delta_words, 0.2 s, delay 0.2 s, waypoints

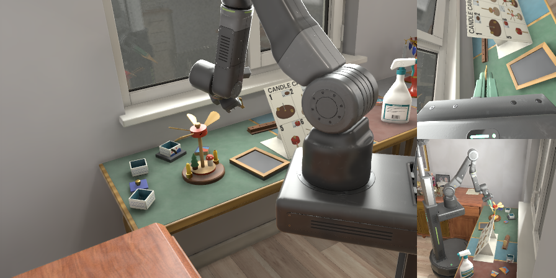R 52 408 1111, 37 60 71, 32 64 -70, 2. Base. Camera 645, -4 43 90, 100 9 0

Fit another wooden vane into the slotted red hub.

R left 24 up 2 near 61 tipaway 8 ccw 14 tipright 4 close 2 B500500500
